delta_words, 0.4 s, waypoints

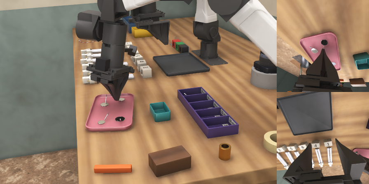R 64 251 998, 3 100 0, 25 0 -97, 75. L -75 343 761, -18 98 -12, 86 10 -49, 1. Camera 368, -2 40 92, 100 5 0

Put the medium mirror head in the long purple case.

R right 0 tipaway 0 L right 32 up 51 near 11 cw 11 close 1
